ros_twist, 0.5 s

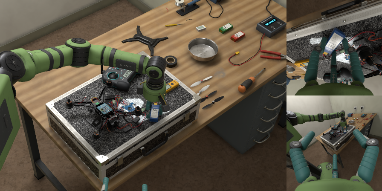R 494 -94 1187, -14 99 -7, 94 16 30, 102. L 502 454 879, 0 0 -100, -46 -89 0, 47. Camera 621 -748 2250, -9 68 -73, 99 17 3

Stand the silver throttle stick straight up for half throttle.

right_twist: {linear: {x: 0.000, y: 0.000, z: 0.000}, angular: {x: 0.00, y: 0.00, z: 0.00}}
right_gripper: {position: 0.102}
left_twist: {linear: {x: 0.000, y: 0.000, z: 0.000}, angular: {x: 0.00, y: 0.00, z: 0.00}}
left_gripper: {position: 0.055}
